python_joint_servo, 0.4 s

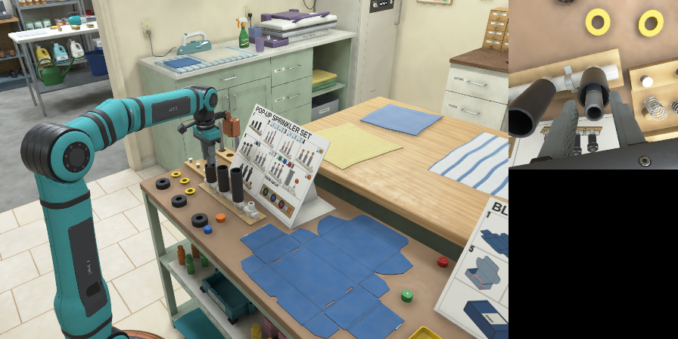R joints -2 2 98 0 79 24, 679 16 130, 0 0 -100, 38 92 0, 35. Base. Camera -327 -784 793, 74 45 -49, 50 -87 -4
arm.servo_j([-0.027, 0.039, 1.716, -0.001, 1.386, 0.422])
arm.gripper.move(0.035)
base.move(0.000, 0.000, 0.000)

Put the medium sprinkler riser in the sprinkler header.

arm.servo_j([-0.036, 0.046, 1.621, -0.001, 1.475, 0.314])
